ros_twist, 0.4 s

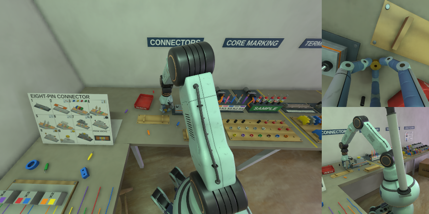R 412 -265 16, -1 0 -100, 83 56 -1, 20, tips 0 -17 146, 16 9 146, -16 9 147. Base. Head -45 45. Camera 40 153 609, 50 -50 -71, -70 -71 0

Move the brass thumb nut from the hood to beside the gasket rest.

twist: {linear: {x: 0.000, y: -0.001, z: -0.002}, angular: {x: 0.00, y: 0.00, z: 0.00}}
gripper: {position: 0.025}
thumb: {thumb_x: 0.000, thumb_y: -0.040, thumb_z: 0.015}
index: {index_x: 0.048, index_y: 0.026, index_z: 0.020}
middle: {middle_x: -0.048, middle_y: 0.030, middle_z: 0.021}
cmd_vel: {linear: {x: 0.000, y: 0.000}, angular: {z: 0.000}}
head: {pan: 0.00, tilt: 0.00}
